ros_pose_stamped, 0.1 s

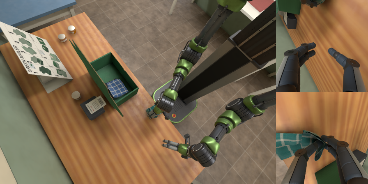R 532 -41 57, 47 0 -88, 88 0 47, 0, tips 0 -5 147, 12 5 148, -12 5 148. L 579 150 132, 38 -55 -74, -43 61 -67, 33, tips 0 25 145, 12 -25 147, -12 -25 147. Base. Camera 765 -51 934, -28 -19 -94, -79 60 12
right_pose: {position: {x: 0.5321, y: -0.0409, z: 0.0567}, orientation: {x: 0.685, y: 0.686, z: 0.173, w: 0.173}}
right_gripper: {position: 0.0000}
right_thumb: {thumb_x: 0.0000, thumb_y: -0.0054, thumb_z: 0.1466}
right_index: {index_x: 0.0115, index_y: 0.0054, index_z: 0.1481}
right_middle: {middle_x: -0.0115, middle_y: 0.0052, middle_z: 0.1479}
left_pose: {position: {x: 0.5793, y: 0.1497, z: 0.1321}, orientation: {x: -0.281, y: 0.891, z: -0.341, w: 0.107}}
left_gripper: {position: 0.0328}
left_thumb: {thumb_x: 0.0000, thumb_y: 0.0253, thumb_z: 0.1455}
left_index: {index_x: 0.0115, index_y: -0.0247, index_z: 0.1468}
left_middle: {middle_x: -0.0115, middle_y: -0.0246, middle_z: 0.1467}
base: {forward: 0.0000, left: 0.0000, turn_left: 0.000}

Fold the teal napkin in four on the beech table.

right_pose: {position: {x: 0.5336, y: -0.0411, z: 0.0566}, orientation: {x: 0.686, y: 0.686, z: 0.173, w: 0.173}}
right_gripper: {position: 0.0004}
right_thumb: {thumb_x: 0.0000, thumb_y: 0.0069, thumb_z: 0.1410}
right_index: {index_x: 0.0115, index_y: -0.0052, index_z: 0.1433}
right_middle: {middle_x: -0.0115, middle_y: -0.0045, middle_z: 0.1438}
left_pose: {position: {x: 0.5792, y: 0.1496, z: 0.1321}, orientation: {x: -0.281, y: 0.891, z: -0.341, w: 0.107}}
left_gripper: {position: 0.0327}
left_thumb: {thumb_x: 0.0000, thumb_y: 0.0251, thumb_z: 0.1454}
left_index: {index_x: 0.0115, index_y: -0.0242, index_z: 0.1468}
left_middle: {middle_x: -0.0115, middle_y: -0.0241, middle_z: 0.1466}
